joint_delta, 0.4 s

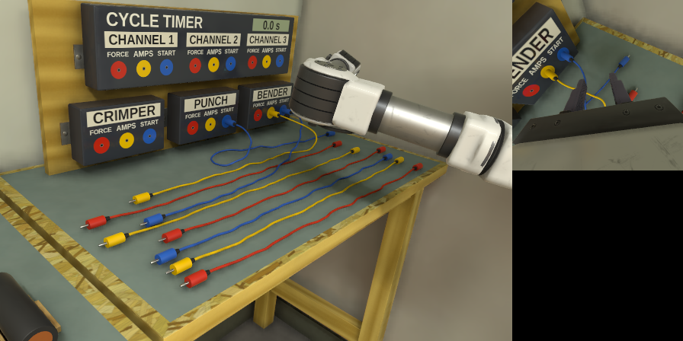R joints -7 99 90 98 110 46 -38, 697 -508 103, 33 -69 -65, -91 -43 -1, 42. Torso joints 627. Base. Camera 474 673 378, 29 -88 -38, -93 -35 9

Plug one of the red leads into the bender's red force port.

R486460474483324466785500 B500500500
